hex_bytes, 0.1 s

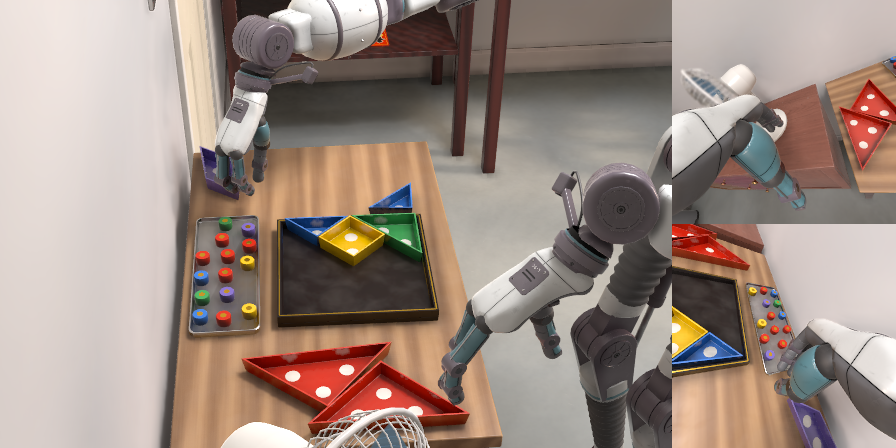R -170 1051 1514, 9 99 11, -59 14 -80, 15, tips 21 40 153, 30 76 155, 6 76 154. L 189 885 875, 0 100 0, 91 0 40, 119, tips 21 13 152, 30 -130 154, 6 -130 154. Base. Camera 1132, -1 61 79, 100 1 0

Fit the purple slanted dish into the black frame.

6CD7DF8288057EB7CEDF4800800800800800800800800800800800800800800800000800800800800800800800800800800800800
